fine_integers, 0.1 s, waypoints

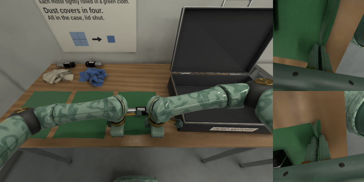R 349 -81 13, 0 0 -100, -100 1 0, 6. L 351 75 14, -1 0 -100, -100 0 1, 4. Base. Head 0 49. Camera 163 0 523, 66 0 -75, 0 -100 0
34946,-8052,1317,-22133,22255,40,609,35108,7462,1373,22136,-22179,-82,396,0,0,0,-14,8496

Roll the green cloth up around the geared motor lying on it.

35268,-8055,1079,-22252,22136,-71,404,35346,7523,1081,22323,-22024,-71,303,-2,2,0,-9,8496
